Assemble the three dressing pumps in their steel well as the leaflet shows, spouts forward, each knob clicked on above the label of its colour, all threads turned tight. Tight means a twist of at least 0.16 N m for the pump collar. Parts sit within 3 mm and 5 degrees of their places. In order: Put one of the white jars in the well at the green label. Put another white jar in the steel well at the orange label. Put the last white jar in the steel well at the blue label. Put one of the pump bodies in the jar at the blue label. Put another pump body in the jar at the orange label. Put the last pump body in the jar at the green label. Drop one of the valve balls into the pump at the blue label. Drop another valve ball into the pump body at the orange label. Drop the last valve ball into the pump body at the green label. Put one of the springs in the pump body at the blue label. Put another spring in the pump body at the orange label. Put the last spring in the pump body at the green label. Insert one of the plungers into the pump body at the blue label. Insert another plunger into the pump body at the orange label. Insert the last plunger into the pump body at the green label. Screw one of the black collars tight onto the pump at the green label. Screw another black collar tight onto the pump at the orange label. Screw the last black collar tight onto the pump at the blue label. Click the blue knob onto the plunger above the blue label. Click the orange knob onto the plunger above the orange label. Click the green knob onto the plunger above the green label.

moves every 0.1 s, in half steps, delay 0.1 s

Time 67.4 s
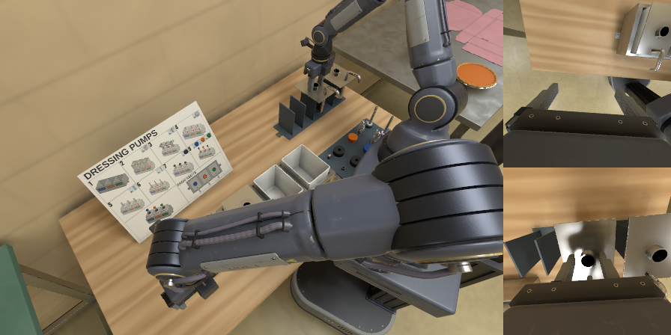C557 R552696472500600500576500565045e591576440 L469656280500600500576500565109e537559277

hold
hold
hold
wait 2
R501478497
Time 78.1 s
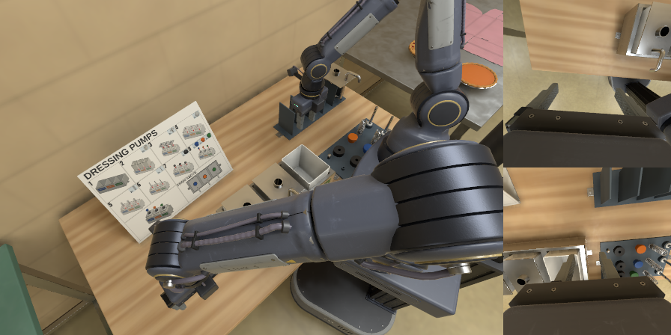C557 R537680414500600500576500565045e589562419 L468656280500600500576500565109e537559277

R558504617
R559504619
R561504620e538512532
R560504616
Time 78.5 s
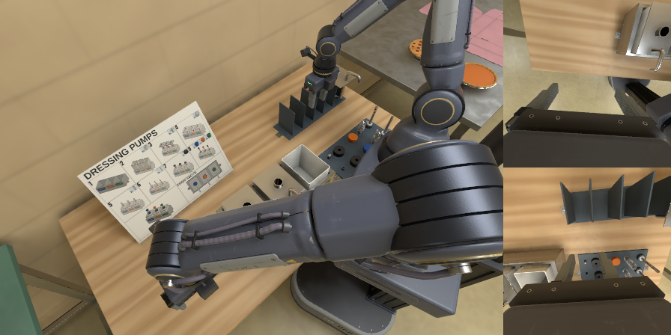C557 R551681442500600500576500565045e601564427 L469656280500600500576500565109e537559277

R560504616
R558504617
R557504615
R559504614
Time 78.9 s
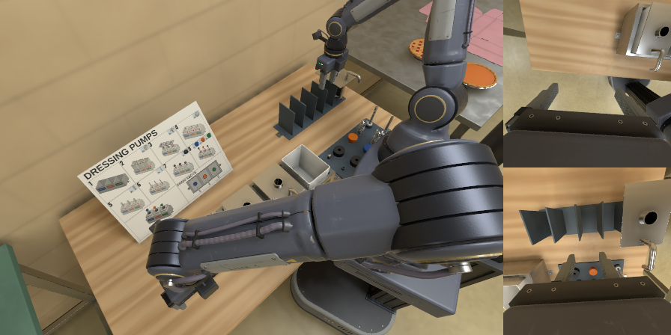C557 R563682466500600500576500565045e606567433 L469656280500600500576500565109e537559277

R556504607
R548504591
R540502575
R526500552
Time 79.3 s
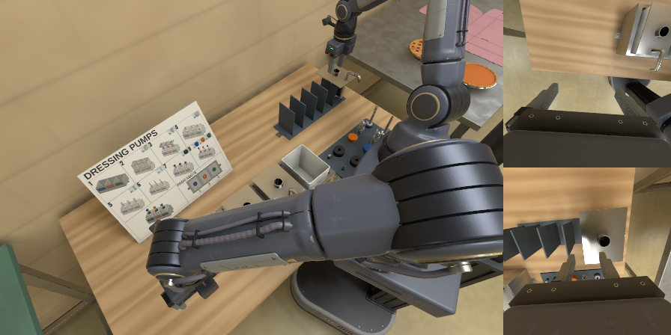C557 R574683487500600500576500565045e607572440 L469656280500600500576500565109e537559277

R517500532
R508500514
hold
hold
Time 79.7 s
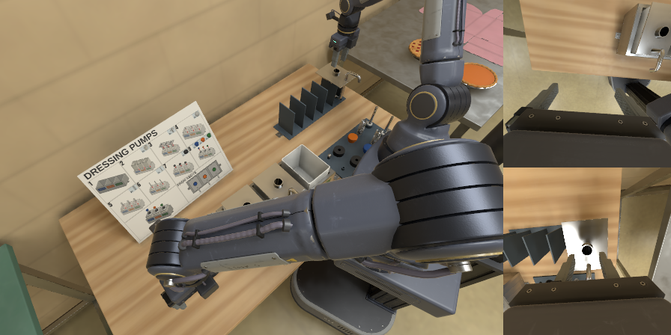C557 R577683493500600500576500565045e608574442 L469656280500600500576500565109e537559277

hold
hold
R501498497
R499498496
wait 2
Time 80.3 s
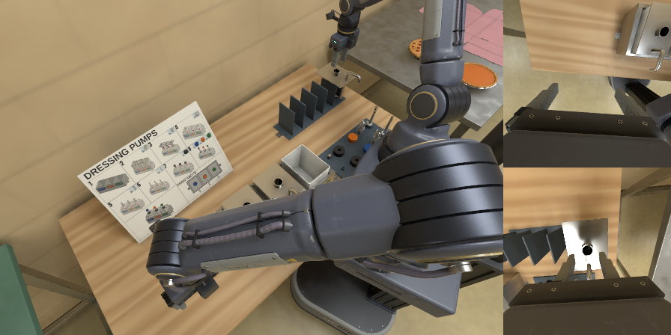C557 R576683493500600500576500565045e608574442 L469656280500600500576500565109e537559277

hold
R501514497
R502532495
R502546495
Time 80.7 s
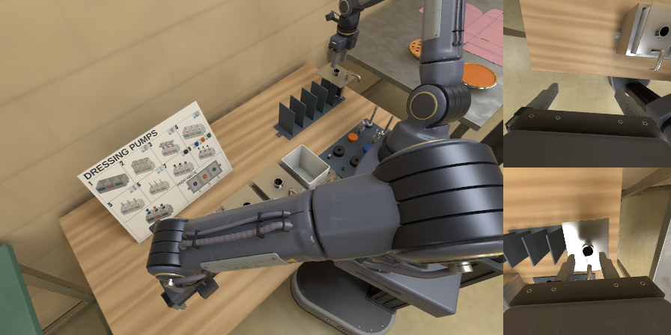C557 R576685493500600500576500565045e607574442 L469656280500600500576500565109e537559277

R501548497
R502542499
R502528499
R502514499
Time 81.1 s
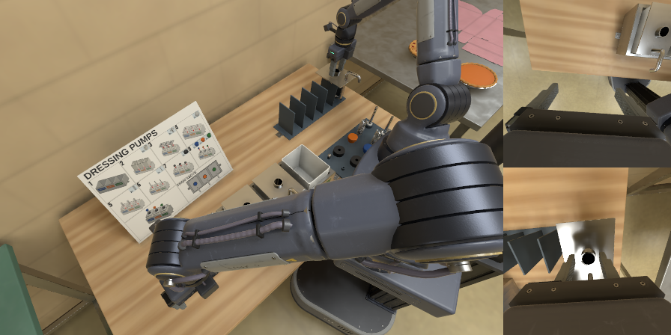C557 R576695493500600500576500565045e605579447 L469656280500600500576500565109e537559277

hold
hold
R501498497500500500470
hold
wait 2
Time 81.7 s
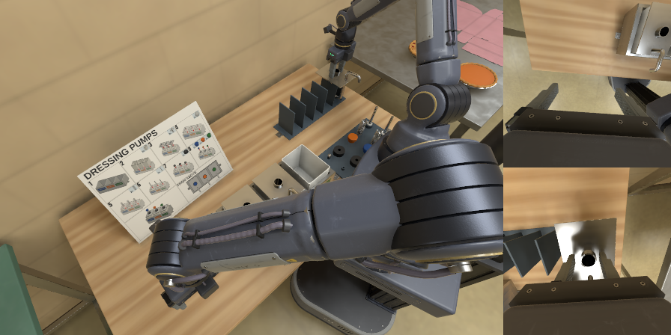C557 R576696492500600500576500565045e604580447 L469656280500600500576500565109e537559277

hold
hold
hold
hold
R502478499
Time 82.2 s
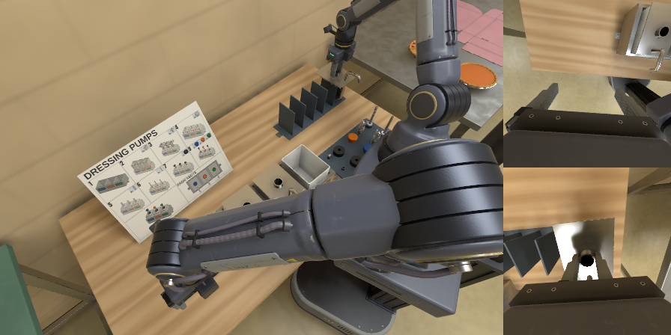C557 R576696492500600500576500565029e604579447 L469656280500600500576500565109e537559277

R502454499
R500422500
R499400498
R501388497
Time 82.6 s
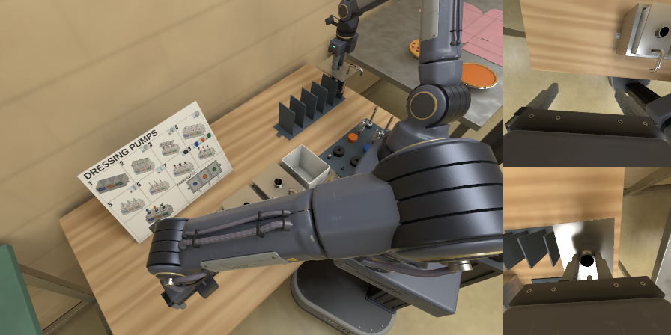C557 R576682492500600500576500565029e608573441 L469656280500600500576500565109e537559277

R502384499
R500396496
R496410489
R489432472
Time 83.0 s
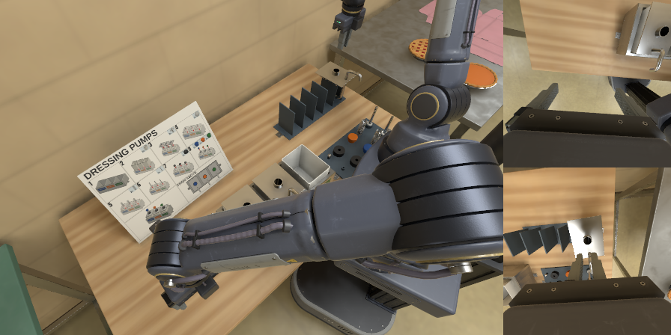C557 R576660492500600500576500565015e612566432 L469656280500600500576500565109e537559277

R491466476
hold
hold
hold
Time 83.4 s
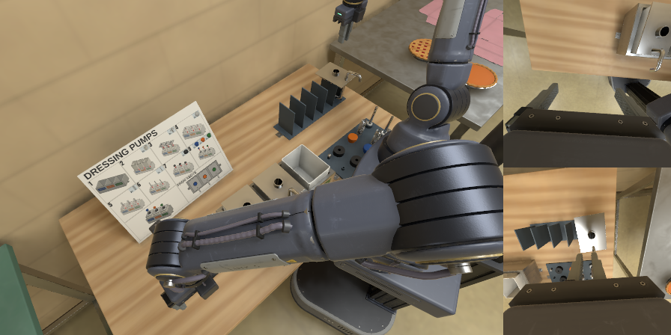C557 R574656489500600500576500565015e613564429 L469656280500600500576500565109e537559277

hold
R504516500
R507540506500498500500
R509570512500494500500
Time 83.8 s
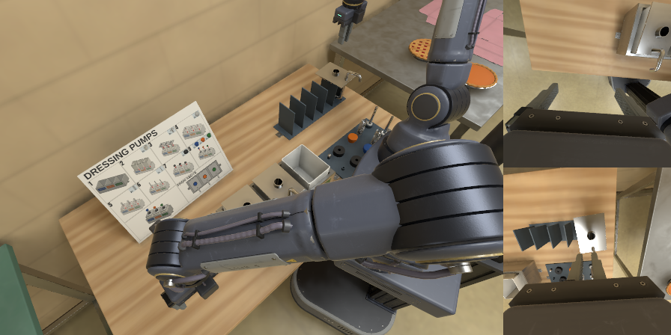C557 R575660489500600500576500565015e613565431 L469656280500600500576500565109e537559277

R509590513500492500500
R509590512500492500500
R507578508500494500530
R506558504
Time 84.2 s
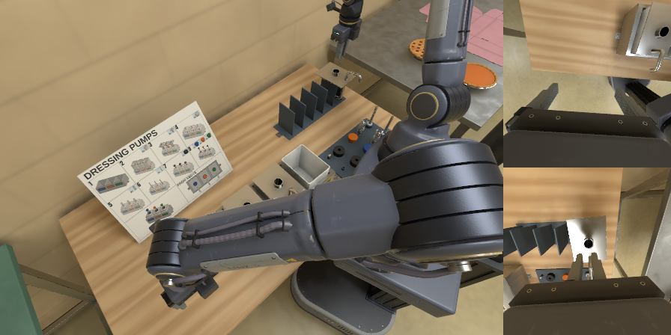C557 R576678492500600499572500569015e608572439 L469656280500600500576500565109e537559277

R503536503503498501500
R502516499
R502504499
hold
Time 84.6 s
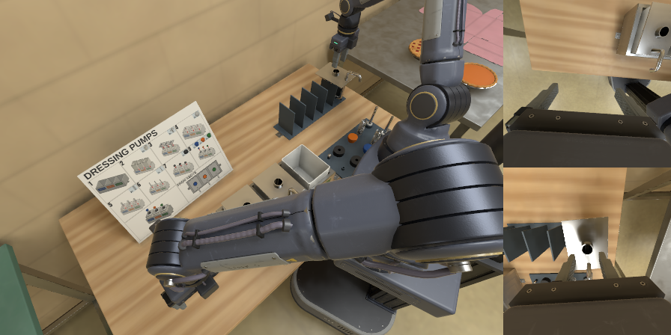C557 R576683492500600500571500570045e607573441 L469656280500600500576500565109e537559277

hold
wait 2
R502514499
R502530499
R502546499
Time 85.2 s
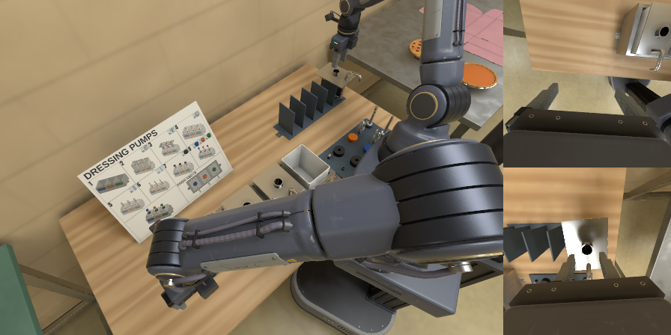C557 R576685492500600500571500570045e607575443 L469656280500600500576500565109e537559277

R501548502
R502542499
R502528499
R501514497500500500500
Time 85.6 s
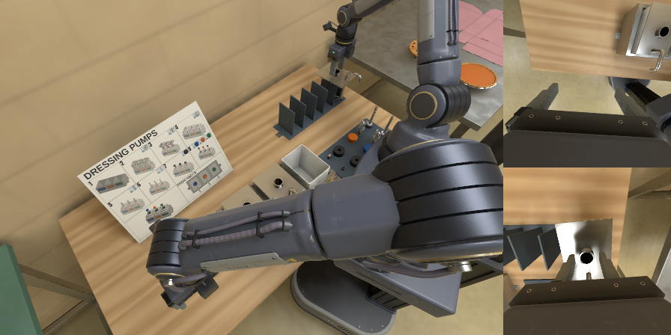C557 R576694493500600500571500570045e605578446 L469656280500600500576500565109e537559277

hold
hold
R502498499500500500470
hold
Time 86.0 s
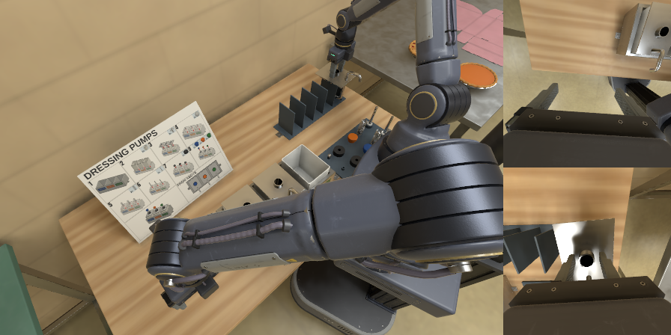C557 R576696493500600500572500570045e604580447 L469656280500600500576500565109e537559277

hold
hold
hold
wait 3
R501478497
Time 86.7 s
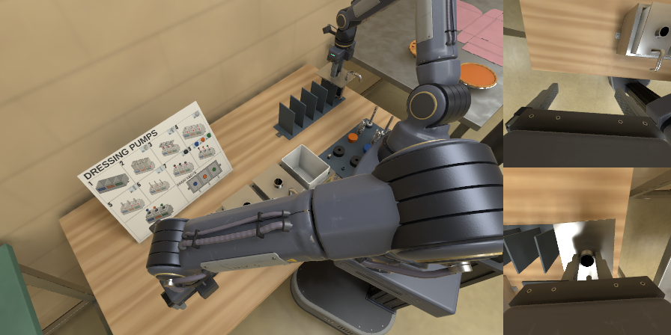C557 R576696493500600500572500570029e604580447 L469656280500600500576500565109e537559277

R501454497
R500422500
R500398500
R502388499
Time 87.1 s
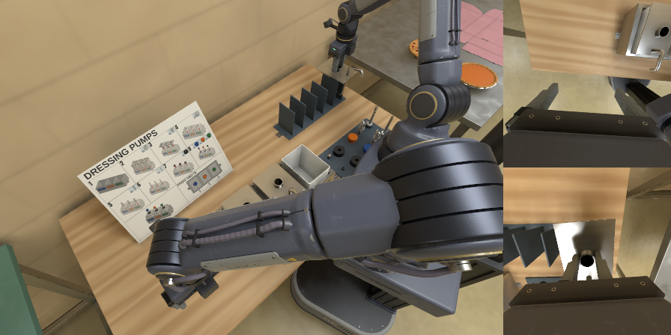C557 R577685493500600500572500570029e607573441 L469656280500600500576500565109e537559277

R499384498
R500394494
R496404489
R486422465
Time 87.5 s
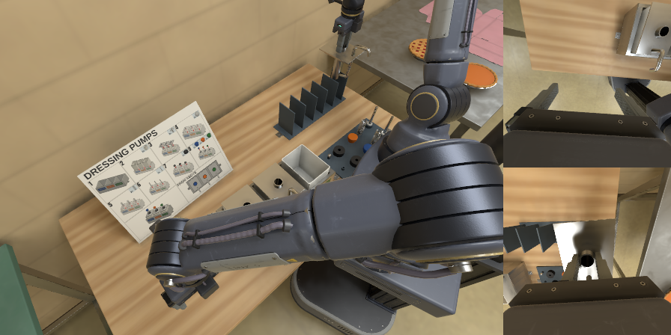C557 R576662492500600500572500570029e612566432 L469656280500600500576500565109e537559277

R474442439
R464464413
R459480400500502500500
R458494396
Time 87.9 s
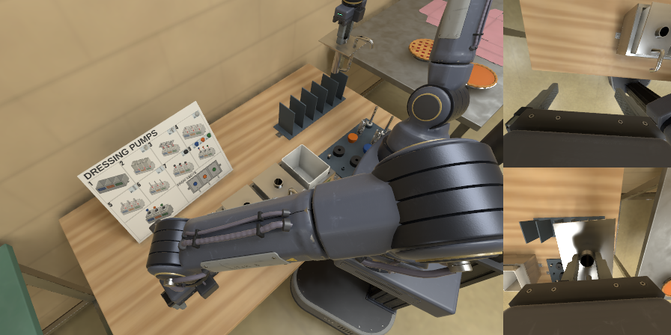C557 R570652478500600500572499570029e616561422 L469656280500600500576500565109e537559277

R456500392498502501500
R457504394498502501500
R458504396
R456506392498502501500
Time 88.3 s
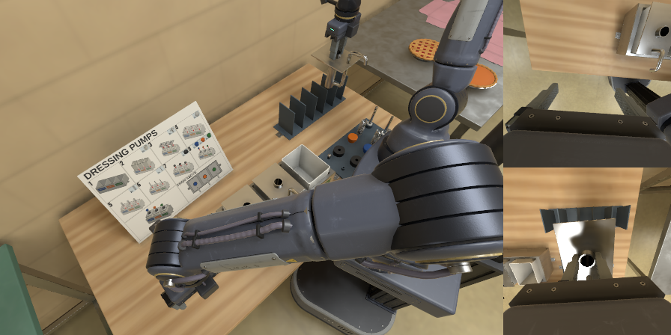C557 R561653457500600501573500568029e619558417 L469656280500600500576500565109e537559277

R458506396
R456506397500502500500
R456506397
R457506394498502501500
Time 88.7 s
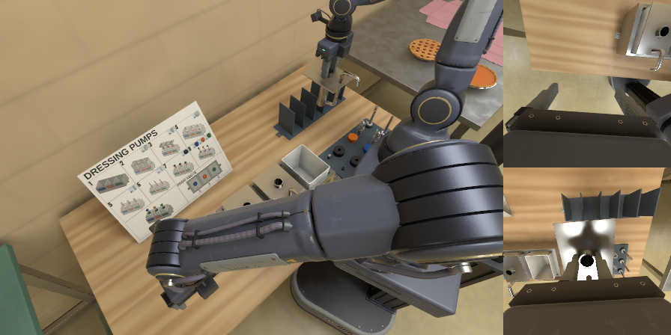C557 R551655435500600501574499567029e616558416 L469656280500600500576500565109e537559277

R457506394
R456506392498502501500
R457506394
R459506398
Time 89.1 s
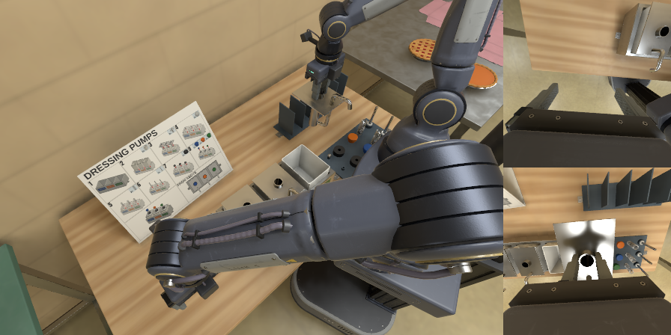C557 R542656415500600501575500566029e610558417 L469656280500600500576500565109e537559277

R459506398499502498500e432508501
R462504407
R468502422
R478500444
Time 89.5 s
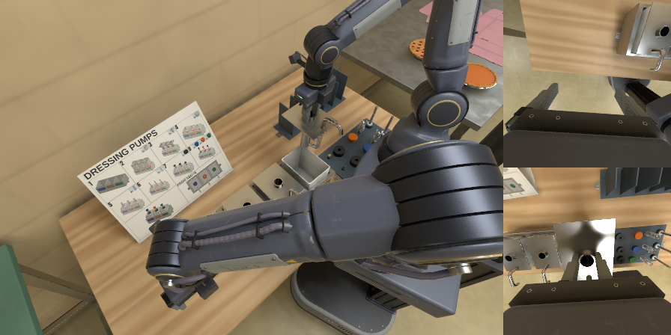C557 R533658393501600501576499565029e594560416 L468656280500600500576500565109e537559277

R486500463
R495498482
hold
R503496501
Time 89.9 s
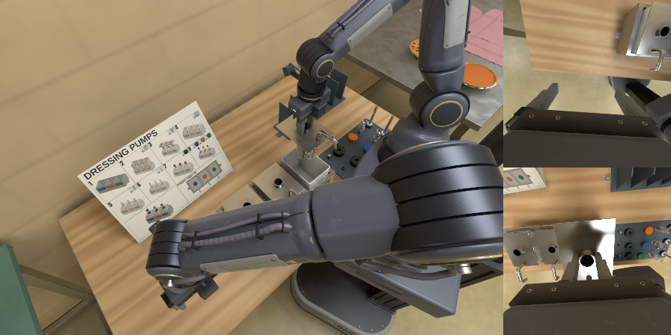C557 R530659386501600500576499565029e591560415 L468656280500600500576500565109e537559277

hold
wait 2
R505496502
hold
R505498502
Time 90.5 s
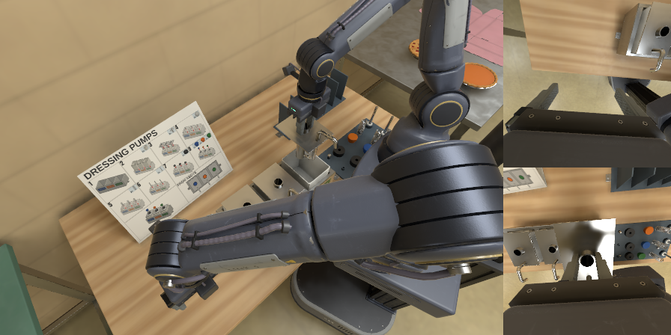C557 R530659386500600500576499565029e591560415 L468656280500600500576500565109e537559277

R503498501
hold
hold
R503514501
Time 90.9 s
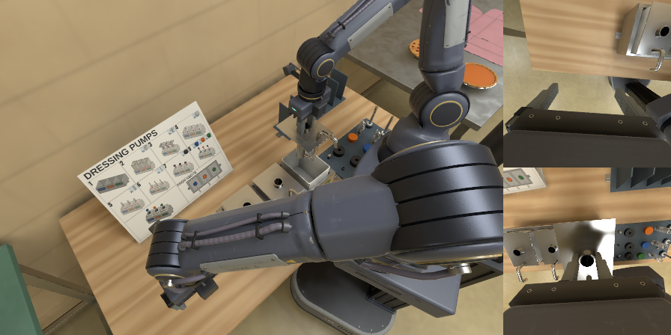C557 R530659386500600500576499565029e591560415 L468656280500600500576500565109e537559277

R503534501498500501500
R503560501
R504576499
R504574499
